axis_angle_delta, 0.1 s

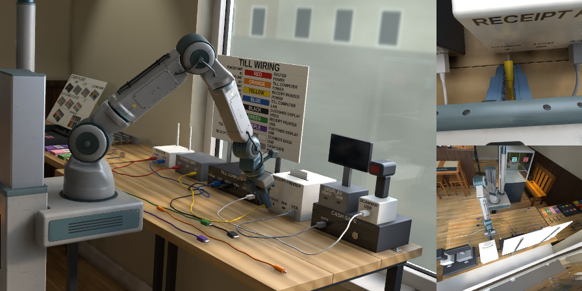R 619 -149 856, 49 2 -87, 3 -100 -1, 12. Base. Camera -694 -1531 1410, 61 77 -19, 79 -61 7

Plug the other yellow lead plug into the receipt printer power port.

position: 0.6 0.0 0.0; rotation: -0.10 -0.99 -0.01 0.1; gripper: 0.0
base: 0.0 0.0 0.0
